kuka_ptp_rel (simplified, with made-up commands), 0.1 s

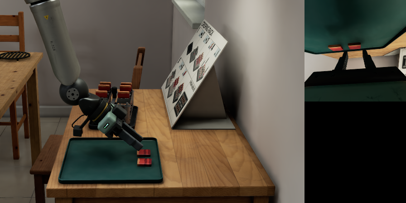R joints 17 46 2 117 -17 -33 4, 636 -119 41, 76 -3 -65, 4 100 0, 41. Torso joints 581. Base. Camera 600 -1338 564, 6 95 -31, 100 -5 2

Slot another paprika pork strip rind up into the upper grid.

PTP_REL {A1 -0.10, A2 0.50, A3 -0.10, A4 -0.06, A5 0.16, A6 -0.47, A7 -0.16}
